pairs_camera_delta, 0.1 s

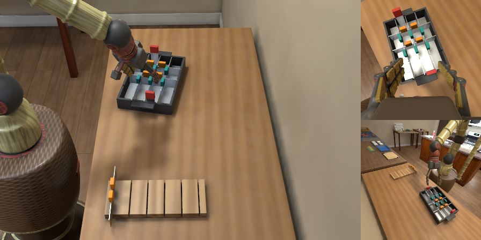R -124 -153 1509, 19 31 93, 89 35 -30, 87. Camera 1121, -1 -70 -72

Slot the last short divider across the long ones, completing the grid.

position x=-12 y=+39 z=-36 rotation rx=-1.0 ry=+5.4 rz=+6.0
